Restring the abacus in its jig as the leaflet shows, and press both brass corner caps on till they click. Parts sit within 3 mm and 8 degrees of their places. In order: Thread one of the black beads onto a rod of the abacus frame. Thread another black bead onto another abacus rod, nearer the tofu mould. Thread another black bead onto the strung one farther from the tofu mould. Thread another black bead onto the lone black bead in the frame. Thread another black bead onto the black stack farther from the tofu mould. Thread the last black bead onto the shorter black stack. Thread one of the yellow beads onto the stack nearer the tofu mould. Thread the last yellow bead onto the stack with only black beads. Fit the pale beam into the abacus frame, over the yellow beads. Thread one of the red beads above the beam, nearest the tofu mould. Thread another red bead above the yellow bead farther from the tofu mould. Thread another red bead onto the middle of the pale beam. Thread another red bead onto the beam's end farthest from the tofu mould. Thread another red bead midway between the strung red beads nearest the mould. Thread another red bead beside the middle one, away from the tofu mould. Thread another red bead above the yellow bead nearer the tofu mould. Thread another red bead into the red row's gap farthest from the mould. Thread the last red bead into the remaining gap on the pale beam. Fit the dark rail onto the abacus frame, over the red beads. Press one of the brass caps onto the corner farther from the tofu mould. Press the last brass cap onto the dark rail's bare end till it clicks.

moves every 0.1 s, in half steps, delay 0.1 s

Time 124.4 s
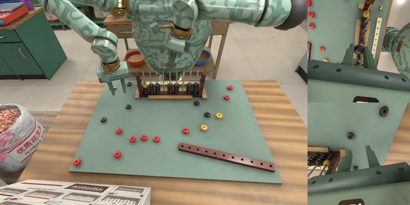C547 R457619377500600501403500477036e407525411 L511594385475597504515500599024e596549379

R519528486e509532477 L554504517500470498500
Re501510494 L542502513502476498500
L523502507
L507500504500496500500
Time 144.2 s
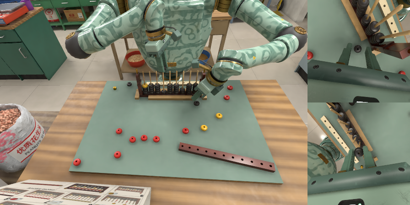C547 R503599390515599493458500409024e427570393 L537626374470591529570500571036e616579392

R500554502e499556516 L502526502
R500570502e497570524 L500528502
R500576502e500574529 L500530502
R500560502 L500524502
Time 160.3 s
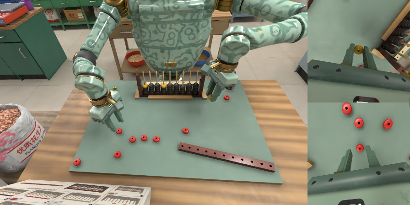C547 R457625341516599493459500409036e418594407 L546615364483598495473501596023e623562392

L450430555
L445436560
L438450565
L437464567
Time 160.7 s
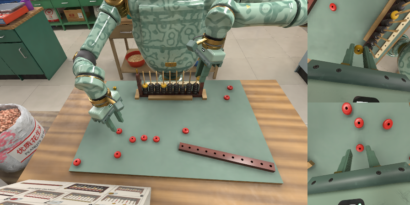C547 R457625341516599493459500409036e418594407 L535600375483598495473501596023e615551388

L445482558
L458494546
L476500526
L492500509
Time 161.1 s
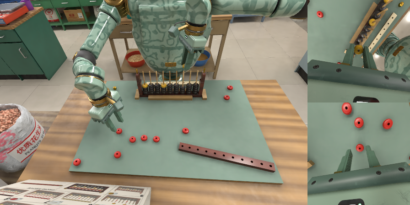C547 R457625341516599493459500409036e418594407 L523596387484599495473500596023e603543382

hold
hold
L502512502
L504524503
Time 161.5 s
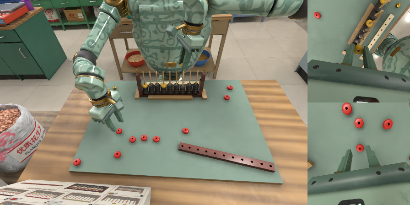C547 R457625341516599493459500409036e418594407 L522596388483598495473500596023e603543382

L504528503
L502526500
L500538500
L500556500
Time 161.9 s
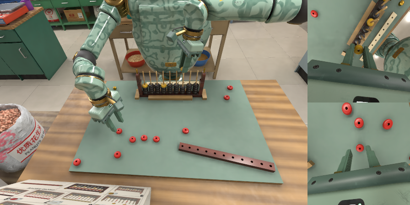C547 R457625341516599493459500409036e418594407 L523601388483598495473500596023e603547382

L500572502
L500576502e498564500
L500560502
L500538500500500500514
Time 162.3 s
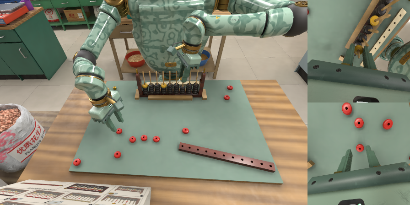C547 R457625341516599493459500409036e418594407 L523617388483599496474500596022e603560382

L500516500
hold
hold
L500494502
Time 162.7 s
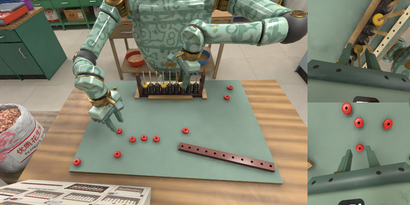C547 R457625341516599493459500409036e418594407 L523620388483599496474500596036e603562382

L500474502
L500450500
L502424500
L499406504500500500503
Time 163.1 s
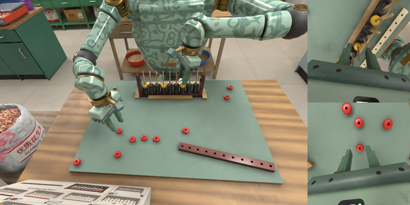C547 R457625341516599493459500409036e418594407 L523613388483598495474500596036e603558381

L485408515501504496500
L465424530501510494503
L446462546502518490500
L433498558502524488504e393482484
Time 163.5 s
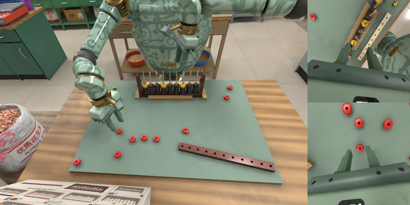C547 R457625341516599493459500409036e418594407 L518596392486599496478500598042e598542381

L428528561503524486500e385506484
L431544559500522488503
L437558556500522490500
L445568550500520492500
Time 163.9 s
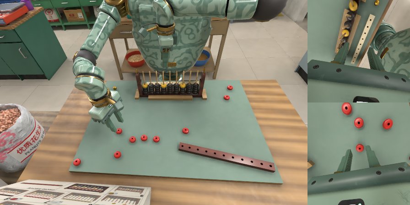C547 R457625341516599493459500409036e418594407 L501604405497600500497500600049e569543378

L455580538501514494500
L468588526501510496500e446570505
L483580515e473568503
L492564507500504502500
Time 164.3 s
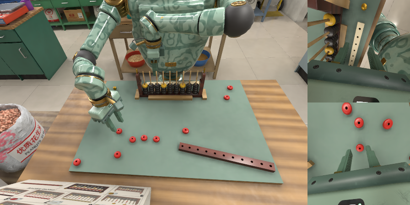C547 R457625341516599493459500409036e418594407 L494621411501600500505500600049e557555379

L500536502
hold
hold
hold
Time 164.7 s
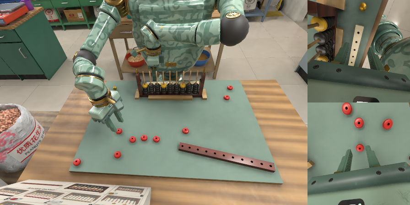C547 R457625341516599493459500409036e418594407 L494626411500600500507500600049e557559379

L502520500
L504542501
L504544501
L500534500
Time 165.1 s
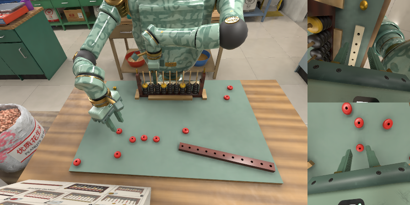C547 R457625341516599493459500409036e418594407 L494633411500600500506500600049e557564379

L500524500
L500516502
hold
L500502500
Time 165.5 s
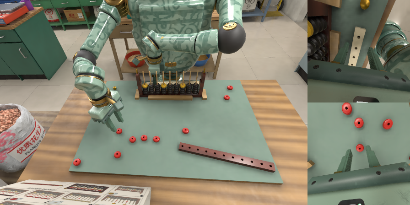C547 R457625341516599493459500409036e418594407 L494636411500600500506500600049e557566379

hold
L502500500500500500460
L502498502500500500460
L500498502500500500460
L500500502500500500479
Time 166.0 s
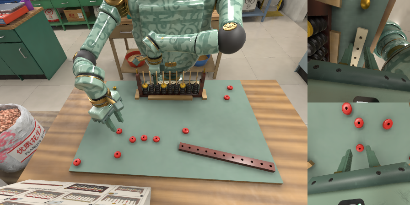C547 R457625341516599493459500409036e418594407 L494636411500600500506500600021e557566379

L500500500
hold
L500484500
L502458500
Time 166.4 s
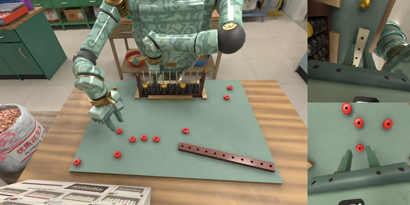C547 R457625341516599493459500409036e418594407 L494636411500600500507500600021e557566379

L502428500e501448496
L500404500e503430496
L498390500e502418500
L499388496e501416506
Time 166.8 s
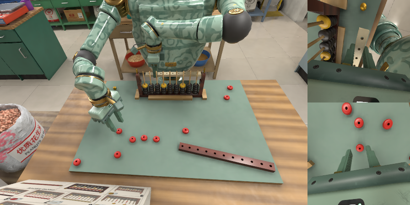C547 R457625341516599493459500409036e418594407 L494617411499600500506500600021e558552379

L495392485e504422509
L490398469500500498500e508432510
L485424454
L481464445500502500500
